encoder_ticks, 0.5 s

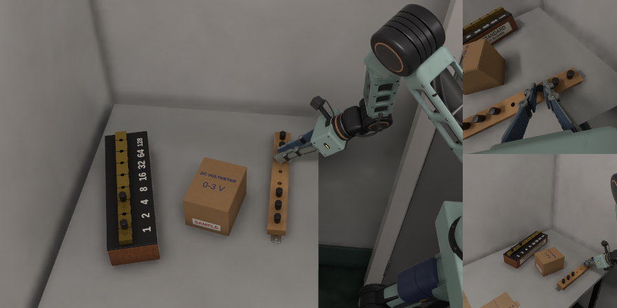R joints 19 40 -35 132 126 52 33, 443 -312 850, 70 -15 -70, -22 -98 -1, 16. Torso joints 325. Base. Camera 472 706 1907, 7 -69 -72, -99 -10 0
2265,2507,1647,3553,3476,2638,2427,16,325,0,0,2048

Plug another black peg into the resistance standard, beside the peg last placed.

2261,2476,1640,3557,3451,2618,2445,0,325,0,0,2048
